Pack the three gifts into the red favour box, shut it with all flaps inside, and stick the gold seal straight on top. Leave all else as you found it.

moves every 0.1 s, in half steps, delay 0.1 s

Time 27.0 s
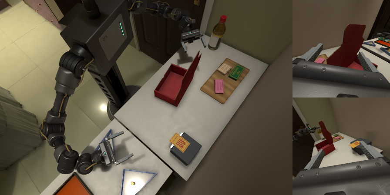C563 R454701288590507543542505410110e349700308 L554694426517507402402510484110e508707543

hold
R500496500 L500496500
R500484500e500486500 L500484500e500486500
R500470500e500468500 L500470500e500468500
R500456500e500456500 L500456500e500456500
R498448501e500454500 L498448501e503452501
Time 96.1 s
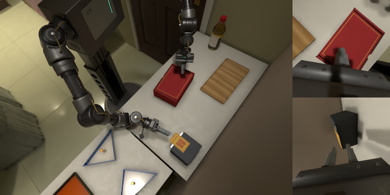C563 R508739306588520456484598514031e413675317 L536727406492586450401501516000e539628490

R524500480
R522500481
R515500489
R505500496
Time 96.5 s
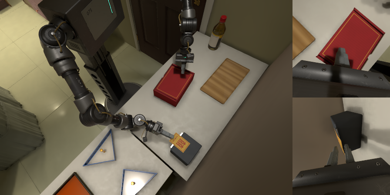C563 R512739302588520457484598514021e415675318 L536727406492586450401501516000e539628490

hold
R497500499499500498480
hold
hold
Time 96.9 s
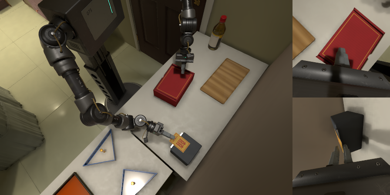C563 R513739300588520457485598514007e415675318 L536727406492586450401501516000e539628490

hold
R500494500
R499472503
R495448504e495460467
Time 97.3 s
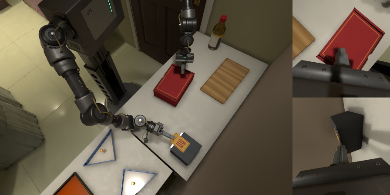C563 R513739300588520457485598514000e415676318 L536727406492586450401501516000e539628490

R494436505
R493430503
R495432504500500500500
R497436504
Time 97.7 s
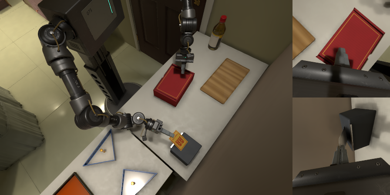C563 R512727301588520456485598514000e413667311 L536727406492586450401501516000e539628490

R499460503
hold
hold
R500500500
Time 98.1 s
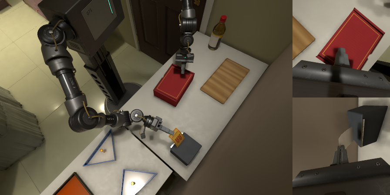C563 R511718302588520456485598514000e411662307 L536727406492586450401501516000e539628490

hold
hold
hold
R498498501
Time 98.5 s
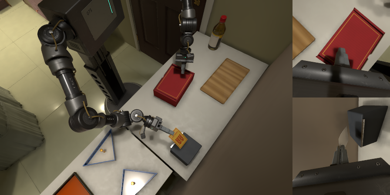C563 R512718302588520456485598514000e411662307 L536727406492586450401501516000e539628490

hold
hold
hold
R503502547e518512514
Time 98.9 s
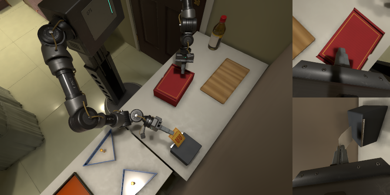C563 R511718302588520456485598514000e411662307 L536727406492586450401501516000e539628490

R505504595499496498500e533528528
R508506623497494499500e542540542
R508504623497496499500e530554550
R508502625499496498500e515572559
